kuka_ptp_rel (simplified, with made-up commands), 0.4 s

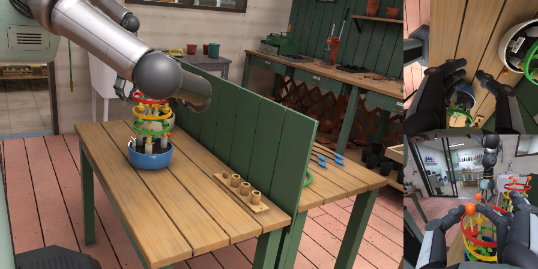R joints 53 54 -79 99 -25 57 133, 437 -46 1067, -26 97 0, 97 26 0, 16, tips 0 -18 144, 23 78 145, 0 15 146, -23 78 145. L joints 101 49 -125 113 -64 -2 -16, 449 278 924, -3 1 -100, 97 23 -3, 17, tips 0 18 145, 23 -17 146, 0 -17 147, -23 -17 146. Torso joints 822. Base. Camera -14 -1138 1363, 49 79 -38, 87 -49 10

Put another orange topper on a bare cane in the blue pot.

R: PTP_REL {A1 -0.31, A2 -0.79, A3 -0.75, A4 -1.42, A5 -0.13, A6 0.43, A7 -1.28}
R: GRIP(1.0)
L: GRIP(18.0)
